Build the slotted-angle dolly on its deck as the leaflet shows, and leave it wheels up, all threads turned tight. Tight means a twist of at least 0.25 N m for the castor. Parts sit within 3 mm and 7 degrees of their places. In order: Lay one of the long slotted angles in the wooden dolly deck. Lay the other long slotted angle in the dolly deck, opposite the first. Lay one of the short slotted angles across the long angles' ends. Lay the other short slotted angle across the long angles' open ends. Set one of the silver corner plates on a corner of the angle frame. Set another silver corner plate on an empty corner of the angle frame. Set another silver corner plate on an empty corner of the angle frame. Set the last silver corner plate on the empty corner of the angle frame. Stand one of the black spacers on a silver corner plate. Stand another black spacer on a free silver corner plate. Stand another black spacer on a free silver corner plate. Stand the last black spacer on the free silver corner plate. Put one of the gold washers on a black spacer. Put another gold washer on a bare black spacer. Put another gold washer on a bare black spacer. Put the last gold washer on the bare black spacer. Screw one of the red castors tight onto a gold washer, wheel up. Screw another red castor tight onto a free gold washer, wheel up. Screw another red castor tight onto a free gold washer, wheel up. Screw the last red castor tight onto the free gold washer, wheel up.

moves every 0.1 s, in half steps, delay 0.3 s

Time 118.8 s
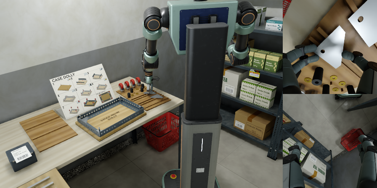C527 R648667683500600500400500500126t500425646i512574647m488574647e646628606 L506718683499600499480499402049t500534631i512465633m488470631e509627611

L451452468502496500500
L420466450
L399474437500494498500
L397474436500494498500
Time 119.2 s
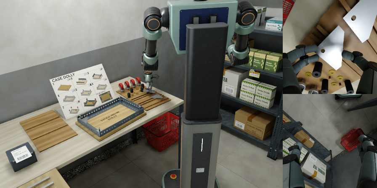C527 R648667683500600500400500500126t500425646i512574647m488574647e646628606 L504712682499600499480499402048t500534632i512467632m488470631e507629606

L397474436500494500500
L401476437500494500500
L399474435500494500500
L399474435500494500500
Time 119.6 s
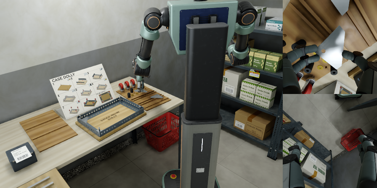C527 R648667683500600500400500500126t500425646i512574647m488574647e646628606 L485706670500600500484500401048t500535632i512467631m488471631e492631592

L399474435500494500500
L401476437500494500500
L406478440500494500500
L419484448500494500500
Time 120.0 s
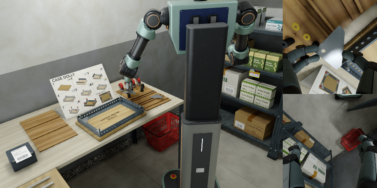C527 R648667683500600500400500500126t500425646i512574647m488574647e646628606 L464701657500600500488500401048t500535632i512467631m488471631e472625579

L451506466
L481524483
L499520496
L502506500
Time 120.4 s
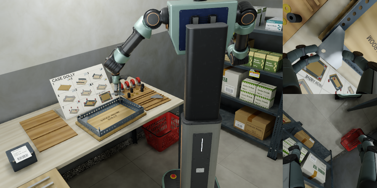C527 R648667683500600500400500500126t500425646i512574647m488574647e646628606 L445697645500600500492500400048t500535632i512467631m488471631e455612570

hold
hold
hold
hold
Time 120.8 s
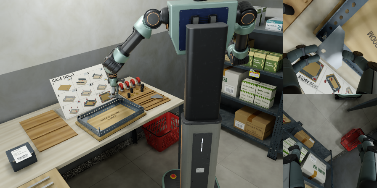C527 R648667683500600500400500500126t500425646i512574647m488574647e646628606 L442701643500600500493500400048t500535632i512468631m488471631e456613570

hold
L504496499
hold
L502496498
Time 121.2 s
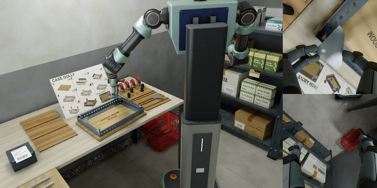C527 R648667683500600500400500500126t500425646i512574647m488574647e646628606 L442701643500600500493500400048t500535632i512468631m488471631e456613570

hold
hold
L518498497
L531500494500502500500
L535502493
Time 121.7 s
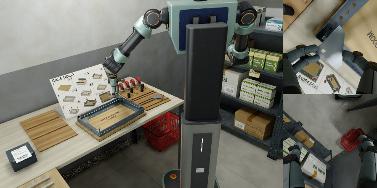C527 R648667683500600500400500500126t500425646i512574647m488574647e646628606 L442701643500600500493500400048t500535632i512468631m488471631e456613570

L525502493500502502500
L515502495
L506502497
L502502500
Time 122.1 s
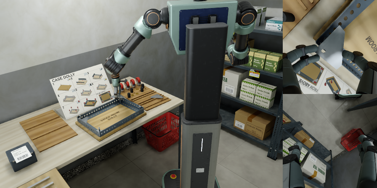C527 R648667683500600500400500500126t500425646i512574647m488574647e646628606 L447701642500600500492500400048t500535632i512468631m488471631e457614568

hold
hold
hold
hold
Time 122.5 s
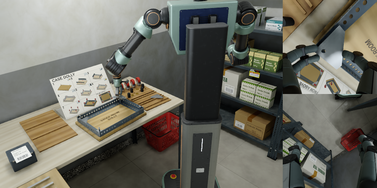C527 R648667683500600500400500500126t500425646i512574647m488574647e646628606 L449702642499600500492500400048t500535632i512468631m488471631e459615568

hold
L500500498
L500504498
L502506500
L502508498
L502508498
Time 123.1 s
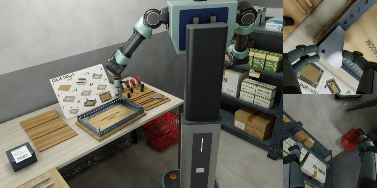C527 R648667683500600500400500500126t500425646i512574647m488574647e646628606 L448703642500600500492500400048t500535632i512468631m488471631e459616568

L502508498
L502508498
L502508498
L502508498
